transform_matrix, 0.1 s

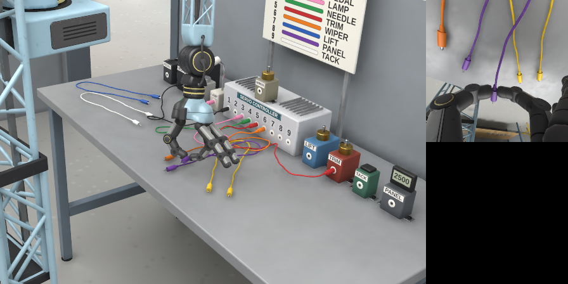R 434 -114 67, -22 -17 -96, 33 -94 9, 6, tips 0 -20 157, 30 126 155, 0 9 159, -30 126 155. Camera -596 -1159 866, 65 61 -45, 70 -72 4
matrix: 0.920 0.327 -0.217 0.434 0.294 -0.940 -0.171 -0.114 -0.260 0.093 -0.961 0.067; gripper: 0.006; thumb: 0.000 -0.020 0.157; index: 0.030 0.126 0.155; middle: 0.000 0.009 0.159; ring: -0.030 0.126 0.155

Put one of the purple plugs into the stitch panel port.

matrix: 0.856 0.486 -0.174 0.446 0.449 -0.867 -0.215 -0.145 -0.255 0.106 -0.961 0.108; gripper: 0.000; thumb: 0.000 -0.011 0.152; middle: 0.000 -0.010 0.145; ring: -0.030 0.125 0.156
